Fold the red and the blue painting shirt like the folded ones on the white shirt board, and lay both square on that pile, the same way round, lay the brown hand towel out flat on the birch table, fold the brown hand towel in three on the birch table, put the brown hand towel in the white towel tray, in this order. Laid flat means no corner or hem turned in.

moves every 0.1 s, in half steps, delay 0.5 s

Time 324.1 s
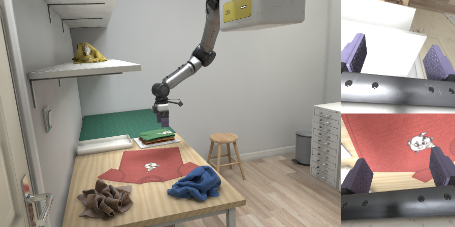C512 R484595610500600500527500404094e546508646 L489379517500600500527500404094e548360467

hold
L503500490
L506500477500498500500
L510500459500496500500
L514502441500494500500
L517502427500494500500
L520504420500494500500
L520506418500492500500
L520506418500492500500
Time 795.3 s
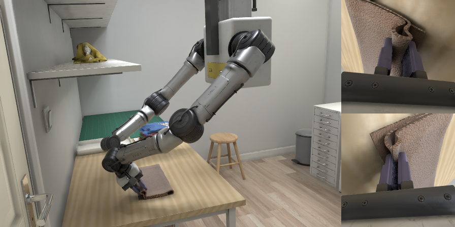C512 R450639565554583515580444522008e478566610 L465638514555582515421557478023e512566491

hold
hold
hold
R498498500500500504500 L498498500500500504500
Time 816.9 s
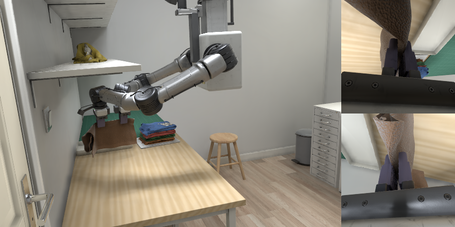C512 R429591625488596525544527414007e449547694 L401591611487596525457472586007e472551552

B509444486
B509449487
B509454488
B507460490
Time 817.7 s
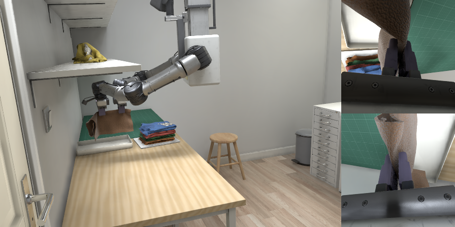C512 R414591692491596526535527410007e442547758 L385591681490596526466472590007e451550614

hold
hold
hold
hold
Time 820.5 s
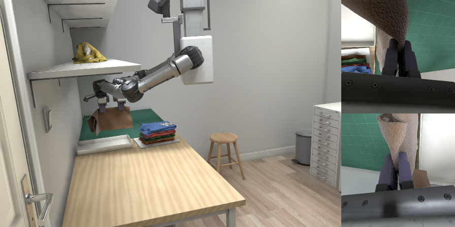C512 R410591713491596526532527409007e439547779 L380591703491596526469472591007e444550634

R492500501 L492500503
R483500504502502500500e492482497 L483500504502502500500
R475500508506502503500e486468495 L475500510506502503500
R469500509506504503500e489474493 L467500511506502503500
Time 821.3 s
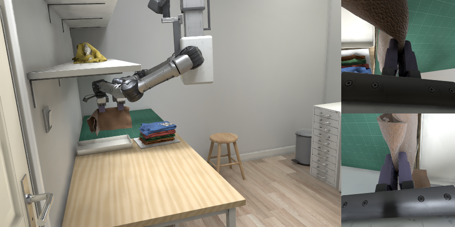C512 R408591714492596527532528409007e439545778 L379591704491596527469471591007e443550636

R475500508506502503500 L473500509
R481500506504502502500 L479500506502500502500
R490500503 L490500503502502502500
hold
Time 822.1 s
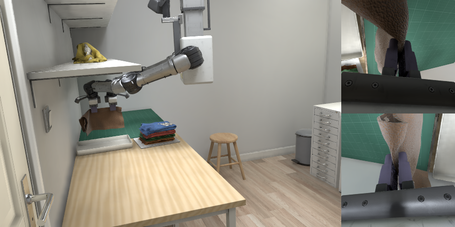C512 R394591718489593535527537411007e436540774 L365591709489593535472463589007e441541654

R500524500e498522500 L498524500e500526496
R502540500e500540498 L500540500e500542498
R502546500e500546498 L502546500e500546498
R500544500502500500500e500544498 L500544500e500546498
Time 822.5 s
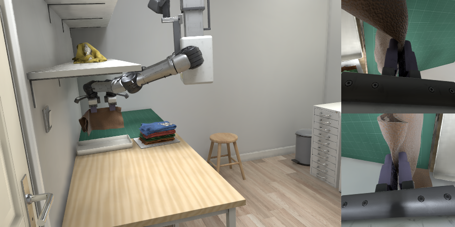C512 R394591718489593535527537411007e436540774 L364591709489593535473463589007e441540654

R500532500e500536498 L498532500e500536498
R500516500 L498516500
hold
hold
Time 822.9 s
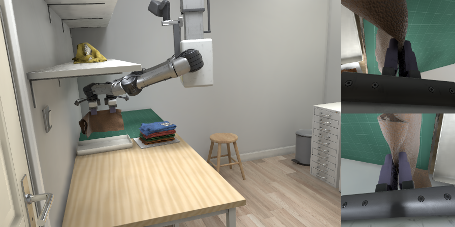C512 R394596718489593535527537411007e436544774 L364597709489593535473463589007e441546654

L500502500
hold
hold
hold
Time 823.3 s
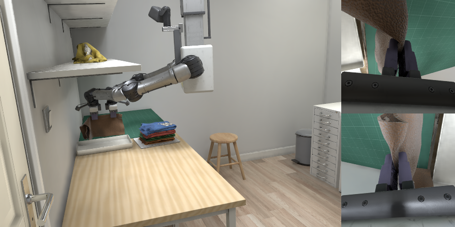C512 R394604718489593536527538412007e436552774 L364604709489593535473463589007e441553654

hold
hold
hold
hold
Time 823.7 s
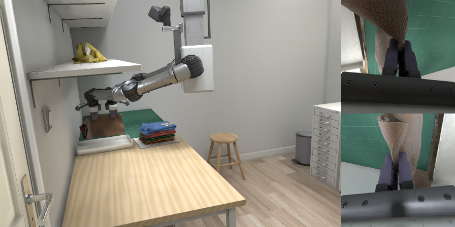C512 R394604718489593536527538412007e436552774 L364604709489593535473463589007e441553654

hold
hold
hold
hold
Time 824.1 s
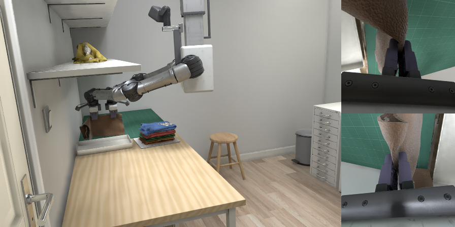C512 R394604718489593536527538412007e436552774 L364604709489593535473463589007e441553654

hold
hold
hold
hold
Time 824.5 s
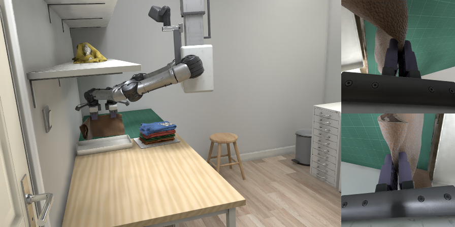C512 R394604718489593536527538412007e436552774 L364604709489593535473463589007e441553654

hold
hold
R500500496 L500502496502500502500
R503502492 L503502490
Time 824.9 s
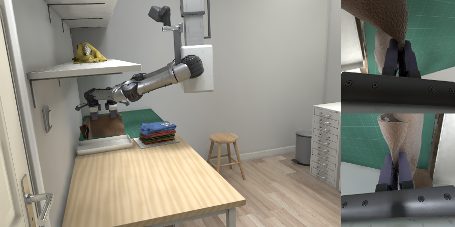C512 R394604718489593536527538412007e436552774 L364604709489593535473463589007e441553654

R505504486502502500500 L506504484504500500500
R506506482504500500500 L506506482504500500500
R506506478506500503500 L506508480504500502500
R508508479 L506508478506500503500
R508508477504500500500 L506508478506500503500
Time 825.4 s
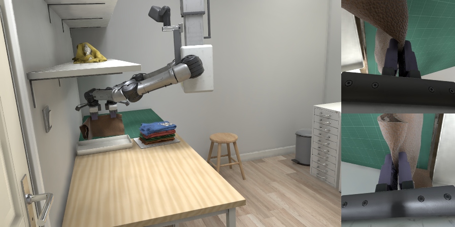C512 R394604717489593536527538412007e436552773 L364604708489593536473462589007e441553653

R506508478506500501500 L506508478506500501500
R506508478 L506508478504500500500
R508510479504500502500 L508508479504500502500
R508510479 L508510477504500502500
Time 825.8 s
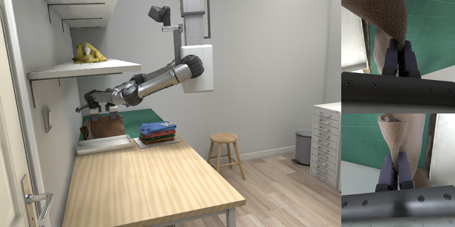C512 R395605713488591539527540413007e435553770 L366605704488592538473460588007e442557646

R508510477504500500500 L508512477
R506510477 L506510478504500500500
R506510478 L506510478
R506512478502502502500 L506512478
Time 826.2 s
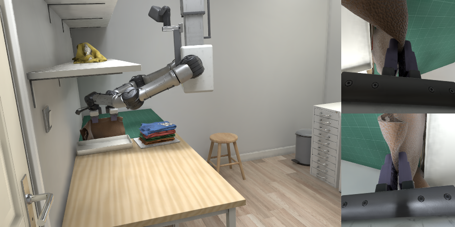C512 R397607708487590541527543414007e435554764 L367607699487590541473457586007e443562639

R508512479504500502500 L506512480502500502500
R506512478 L506514478504500502500
R506512478502500500500 L506514478
R506514480 L506514478
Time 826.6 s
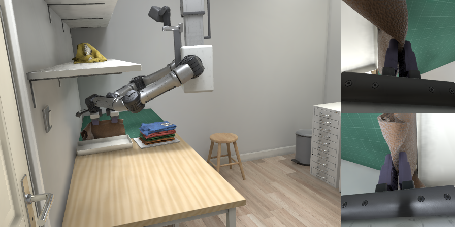C512 R398609704487589543527545415007e435556759 L369610694486589544473454585007e445565633

R506514480 L506514480
R508516481 L506516480
R508516481 L506516480
R506516480 L506516482
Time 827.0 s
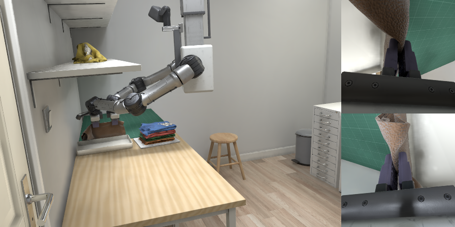C512 R400612699486589544526546415007e436557754 L370612690485588545474453584007e447568628

R506516480 L506516482
R506516480 L506516480
R506516482 L506518480
R506516480e504502480 L506518482
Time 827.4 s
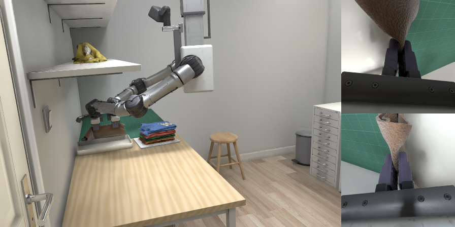C512 R401616694486588545526547416007e437559749 L372616685485588545474453584007e449570624

R506516480e504502478 L506516482
R506516482e506504480 L506516480
R506516480 L506518480
R506518480498500500500 L506518480498500498500
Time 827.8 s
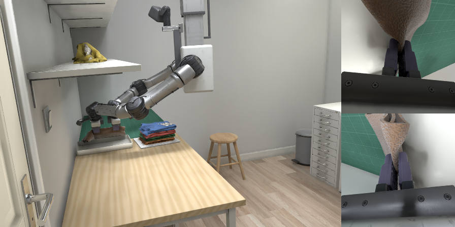C512 R402619690487588545526547415007e438561744 L373619681485588545474453584007e451573621

R506518480 L506516482
R506516484 L504516482
R505514486 L504514484
R503510488 L503512488
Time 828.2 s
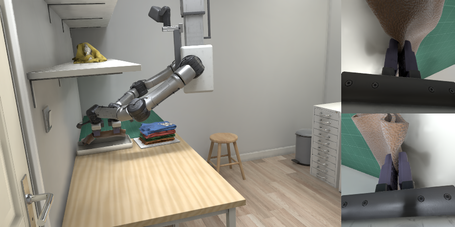C512 R404623686486588545526547416007e439562740 L374623677485588545474453584007e453575618

R503508492498500500500 L503508492
hold
hold
hold
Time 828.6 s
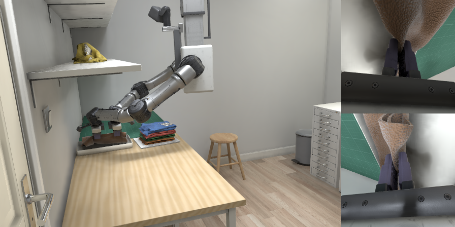C512 R405627682487589544526546415007e441564735 L375627673486589544473454585007e454576617

hold
hold
R500502496 L500502498498500500500
R501506494 L501506494
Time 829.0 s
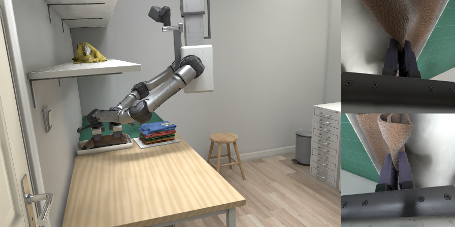C512 R405628681487589543526545415007e442565733 L376628672486589544473454585007e455577615

R503510490 L501508490
R505512488 L503510486
R505512486 L503512486498500500500
R503514486 L504514484
R504514484 L504514484
R506514482 L506514482498500500500
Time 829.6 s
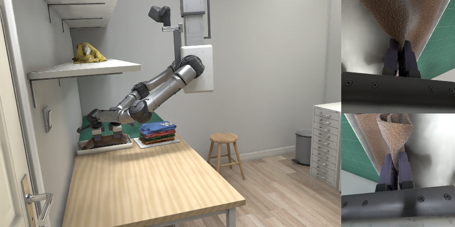C512 R405629680487589543526545415007e442565733 L376629671486589543473455585007e455577615

R506514482498500500500 L506514482
R506514484 L504514484498500500500
R503514486 L504514484
R506514484 L504514484498500500500
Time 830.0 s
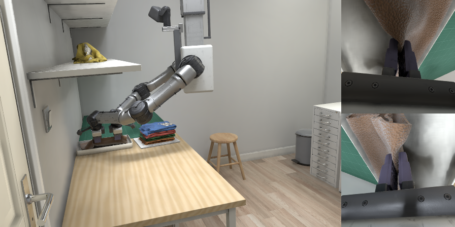C512 R406631677487589543526545415007e444566729 L377631668487590542473456585007e456577614

R506512484498502498500 L506512484
R505512486 L503510486498500500500
R503510490498500500500 L501508490
R503506492 L503508492
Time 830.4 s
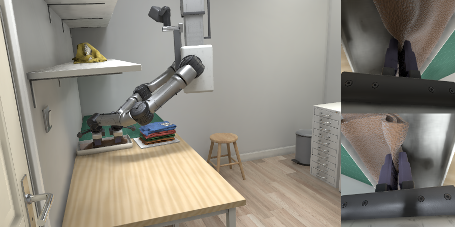C512 R407635674487590542526544414007e447568724 L378635664487590541473457586007e457578613

hold
hold
hold
hold
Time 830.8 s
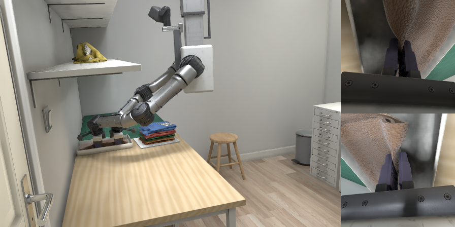C512 R408637670488590541526543414007e449568720 L379637661487591540473458587007e458579611

hold
R500502500500500500503 L500500498498500500503
R500500498
R502498496500500500512 L500498498500500500512
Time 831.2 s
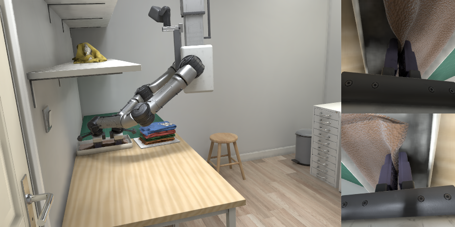C512 R409638669488590541526543414007e450569718 L379638660487591540473458587007e459580611

L500498496
R500496498500500500512 L500496496500500500509
R500496498
R500496498 L500496500
R500498498
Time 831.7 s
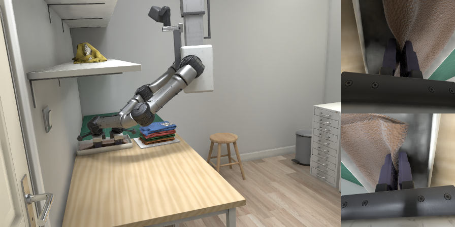C512 R409638669488590541527543414011e450569718 L379638660487591540473458587015e459579611

hold
hold
L500500500
hold
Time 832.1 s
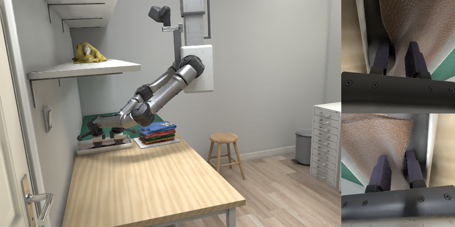C512 R409637669488590541527543414028e450568718 L379638659487591540473458587028e459579610

R502494498496500500500 L502494496498502500500
R502486496494500497503 L505486494496502500503
R503476494490500497500 L503476492492500497500
R503470492488500497506 L503470492490500497506
R502464498486500497500 L503464494488500495500
R502460498486500495508e478484536 L502462496486500495509
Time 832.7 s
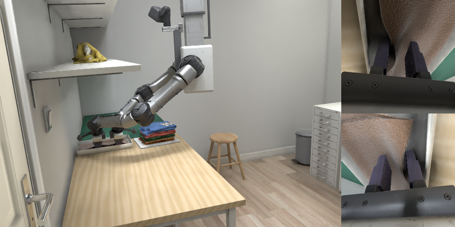C512 R409637668488590541527543414028e450568718 L379637659487591540473458587028e459579610

R502460500486498495500 L502460498486498497500
R504462498486498497506 L502460498486498497506
R508462503488496497500 L506462501488498495500
R511462507490494495505 L508462503490496495505
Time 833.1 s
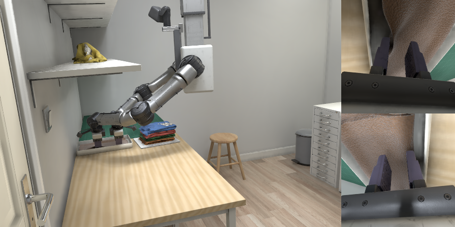C512 R410633667489593535527536411029e447567723 L380632658489593535473463589028e458577607

R513464513492494495500 L512464505490494495500e491480491
R515466515492494497506 L513464509490494497506
R516466518490494497500 L517466512492494497500
R518466522490494495505 L519466512492494495505
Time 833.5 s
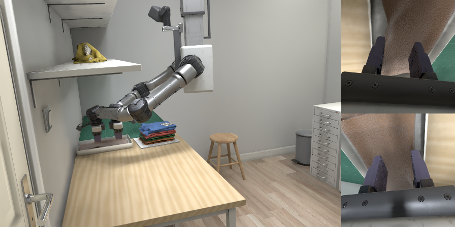C512 R410624667492597524529526408043e443565731 L381624657491596525471473592043e456573606

R518468524492494495500 L521468512490494495500
R518470522492494497505 L521470510490492497505
R520474522492492495500e494494538 L519472510492490497500
R520476522494488495505e495490536 L519474510494490495505
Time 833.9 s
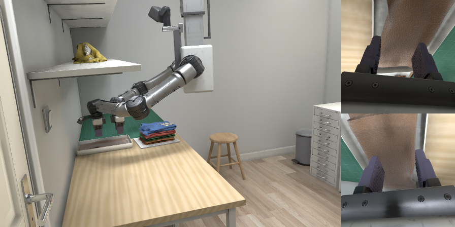C512 R413616669493598517534519408054e440564739 L383616658493598517467481592054e454568605

R520476522494488497500 L521476510494488495500
R522476524494488497505 L523478508494486495505
R524478526494486495500 L525478508494486495500
R522480526494486495504 L525478510494488497504
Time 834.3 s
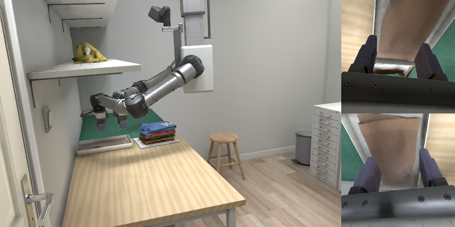C512 R417608674495599510539511409064e439563749 L387608661495599511461488591064e453566604

R520482526496488496500 L523482508494488497500
R520484524496490496500 L522486506494490497500
R516488518496492498500 L518488506496492498500
R511494513498494500500 L514492505498494498500
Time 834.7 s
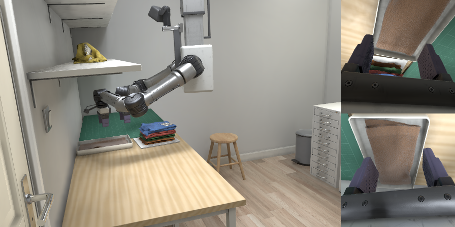C512 R422603679497600505547506412074e438562757 L392603663497600506452494588074e452565604

R505498507
R502500502500500498503 L502500500500500498503
hold
R500500500500500500500 L500500500500500500500
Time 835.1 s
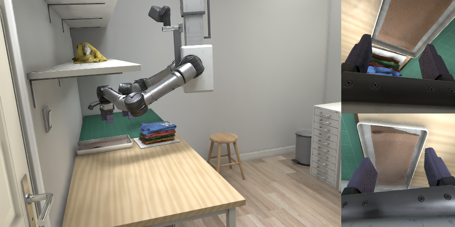C512 R427599685500600501556501417078e438562765 L397599665499600501445498583078e452564604

hold
L500500500
hold
hold
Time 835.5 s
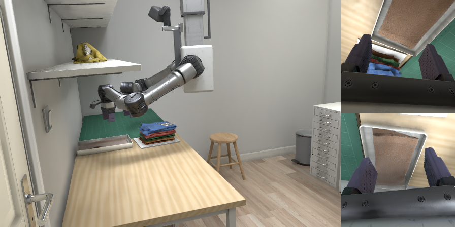C512 R428598687500600500558500418078e438562767 L399598665500600500442500582078e452564604

hold
hold
hold
hold
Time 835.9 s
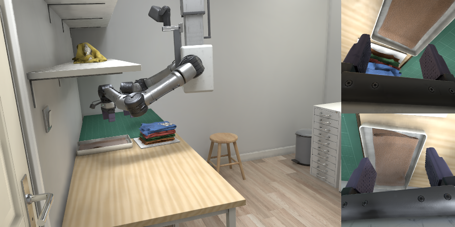C512 R428598687500600500558500418081e438562767 L399598665500600500442500582081e452564604

hold
hold
hold
hold
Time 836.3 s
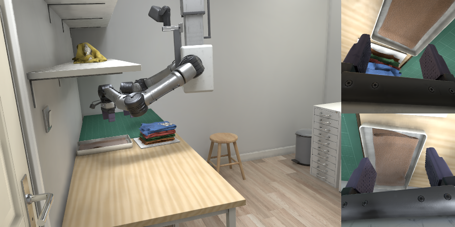C512 R428598687500600500558500418081e438562767 L399598665500600500442500582081e452564604

hold
hold
hold
hold
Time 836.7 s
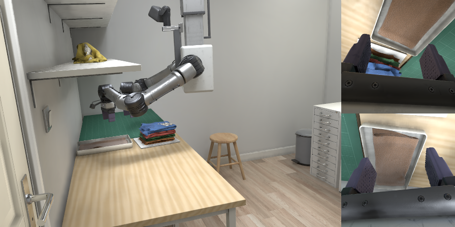C512 R428598687500600500558500418081e438562767 L399598665500600500442500582081e452564604

done
